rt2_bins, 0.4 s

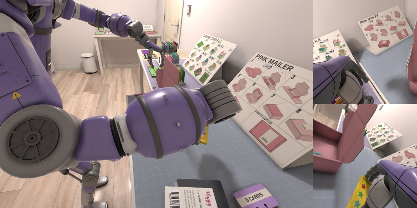R 522 -303 875, 9 5 -99, 54 84 9, 85, tips 15 -3 125, 21 97 125, 4 97 125, -13 91 122. L 501 163 935, 3 -26 -96, -97 23 -9, 32, tips 15 -23 125, 21 -70 125, 4 -70 125, -13 -71 122. Base. Camera 283 -606 1214, 23 79 -56, 97 -26 3

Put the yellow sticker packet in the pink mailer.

0 56 123 132 140 119 152 68 128 128 128 128 128 128 128 128 128 128 128 128 128 128 128 128 128 128 170 128 128 128 128 128 128 128 128 128 128 128 128 128 128 128
